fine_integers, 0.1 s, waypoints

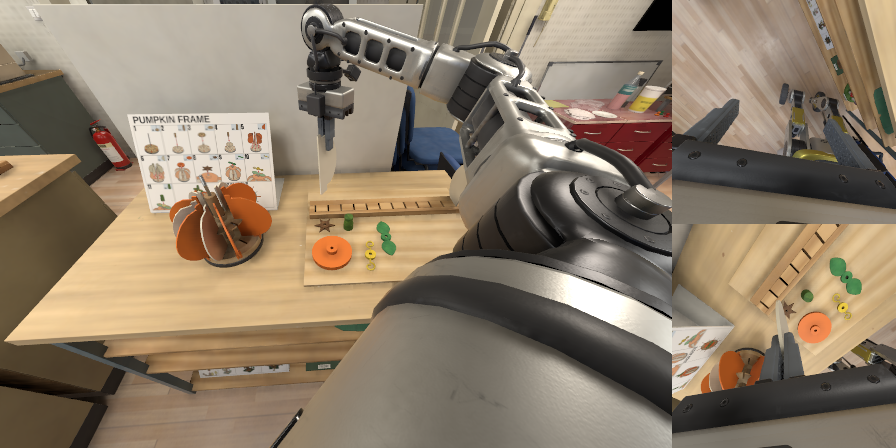R 455 -427 264, 0 0 -100, -98 -19 0, 3. L 280 249 302, 0 0 -100, 0 -100 0, 110. Base. Head -48 45. Camera 94 -60 508, 47 -52 -71, -74 -67 0
45543,-42697,26423,-24188,20043,5,320,27969,24939,30217,-31409,-2,-6,11000,0,0,0,-8356,7867

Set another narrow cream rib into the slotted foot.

47591,-39857,27090,-23193,21235,-1,20,27975,24953,30204,-31414,-1,3,11000,-2,2,2,-8349,7865
